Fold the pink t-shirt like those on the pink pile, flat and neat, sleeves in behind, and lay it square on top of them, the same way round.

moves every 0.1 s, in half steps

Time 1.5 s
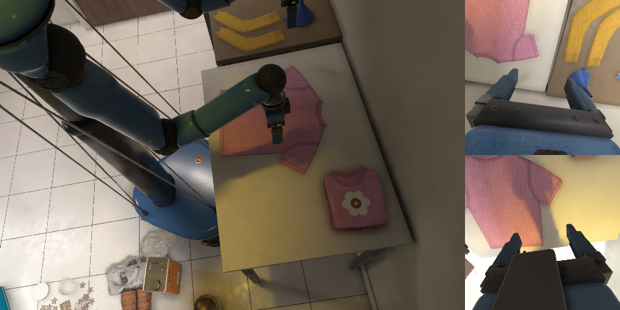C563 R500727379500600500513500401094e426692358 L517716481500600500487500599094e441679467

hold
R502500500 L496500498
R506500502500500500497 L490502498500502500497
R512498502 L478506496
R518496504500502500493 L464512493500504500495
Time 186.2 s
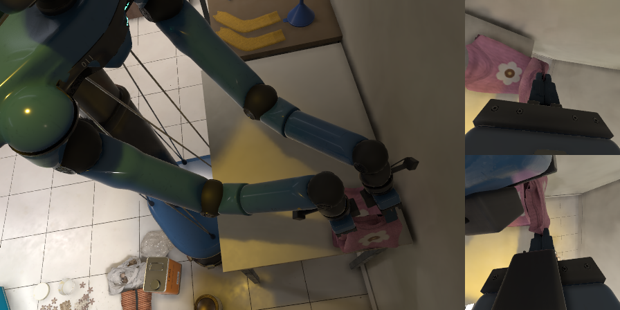C563 R542728300531594486520479404005e455712319 L570728306534587463518456412005e491692379

hold
hold
hold
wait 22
R499500503500498500500 L499500503501498502500
L500502504
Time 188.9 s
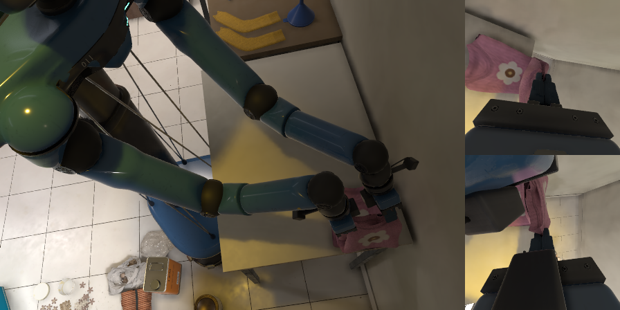C563 R542728300531594486520479404005e455712319 L570728306534587464519456412005e491692379

R500504504499498498500 L499504507502496499500
R499506507499496498500 L498506510502496499500
R499506507 L497506508503498501500
R498506505 L499504507
R498508505 L501506506500498500500
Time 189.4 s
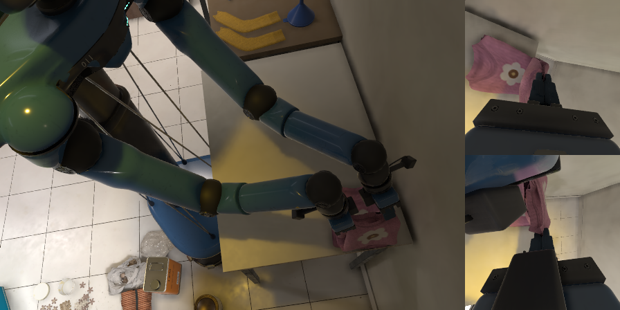C563 R542730302532594487522479405005e454713320 L570730308534588466521458412005e491693380

R498506505 L500508504
R500506504 L500508504500500500500
R500508504 L500508504
R501510506 L500510504
R499510507 L500510504
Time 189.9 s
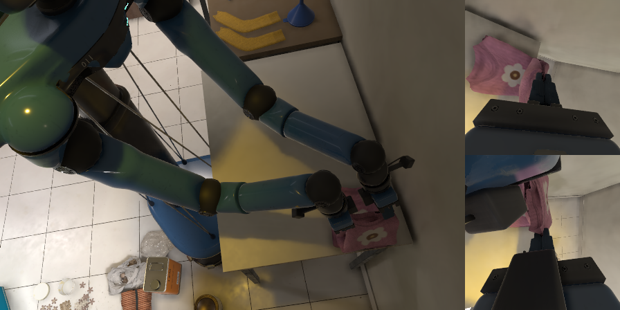C563 R543733303532594487522479405005e453714321 L570733310534588466521458412005e490695381

R499510512500502500500 L500510509500502500500
R501510515 L502510513499504498500
R501510520500504500500 L503510514497504499500
R502510521500506500500 L502510517498504501500
R503512523500506500500 L503512519498504501500
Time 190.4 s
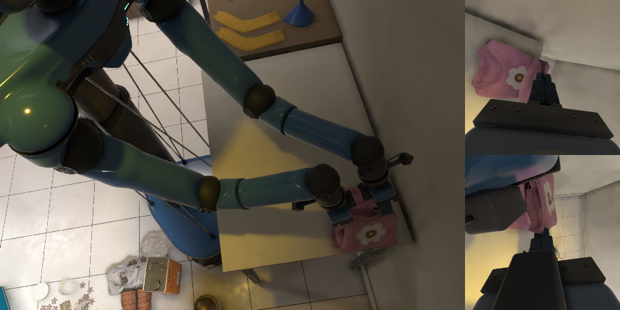C563 R543736308531594485518479404005e452714323 L571736313533587464517457412005e490698384

R503512523500504500500 L504512521497506499500
R501512524500504500500 L503512519499506498500
R501512524498504501500 L503514519498504501500
R501514524498506501500 L503512519498504501500
R502514526498506501500 L504514521497506499500
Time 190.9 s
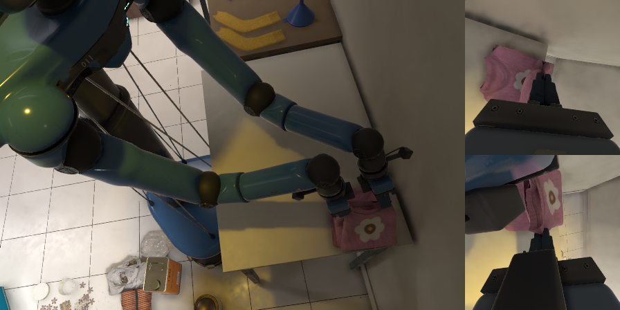C563 R543740315530594483514478403005e452715327 L572740319531586460513455412005e490701388

R504514525498506501500 L503516519497506499500
R503514523496506502500 L503516519496506502500
R503514523496504500500 L503514519496506502500
R502516521497504499500 L503516519498506501500
R501516520498506501500 L504516516498504501500
